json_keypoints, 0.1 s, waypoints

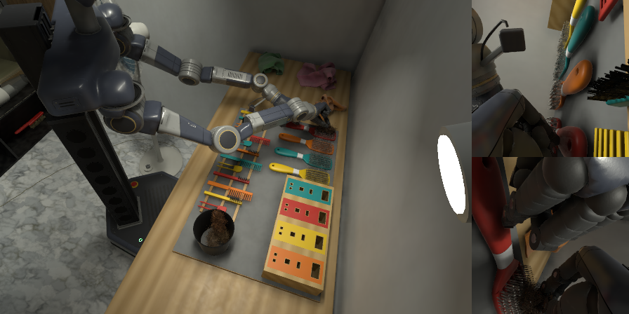R 827 -191 67, 67 -37 -64, 49 87 0, 0, tips 14 39 125, 25 48 125, 6 51 126, -10 40 60, -21 40 55. L 732 -126 40, 67 -25 -70, 0 94 -34, 0, tips 21 -44 80, 17 -48 125, 6 -44 74, -10 -40 66, -22 -38 60. Base. Camera 177 -849 850, 23 59 -78, 95 -31 4
{"right": {"points": [747.3, -146.3, 144.1, 822.6, -199.9, 66.8, 832.4, -182.5, 66.8], "thumb": [13.7, 38.5, 125.1], "index": [24.6, 48.1, 125.0], "middle": [6.1, 50.8, 125.8], "ring": [-9.6, 40.0, 60.4], "little": [-20.7, 39.8, 54.5]}, "left": {"points": [651.8, -95.4, 124.2, 732.0, -116.2, 36.8, 732.1, -135.1, 43.6], "thumb": [21.2, -44.2, 80.4], "index": [17.1, -48.5, 124.7], "middle": [6.1, -43.9, 74.1], "ring": [-9.8, -40.0, 65.9], "little": [-22.2, -38.4, 60.1]}, "base": [0.0, 0.0, 0.000]}

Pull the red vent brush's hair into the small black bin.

{"right": {"points": [746.9, -147.1, 174.0, 822.7, -200.0, 96.8, 832.3, -182.4, 96.8], "thumb": [20.0, 76.3, 105.0], "index": [17.4, 30.3, 115.7], "middle": [4.6, 32.2, 114.3], "ring": [-9.6, 40.9, 56.8], "little": [-20.7, 39.8, 52.5]}, "left": {"points": [650.7, -96.0, 123.2, 730.8, -116.6, 35.7, 730.9, -135.4, 42.5], "thumb": [21.7, -43.7, 80.3], "index": [16.2, -51.5, 125.4], "ring": [-9.8, -40.0, 66.5], "little": [-22.8, -38.6, 61.0]}, "base": [0.4, -0.1, 0.000]}
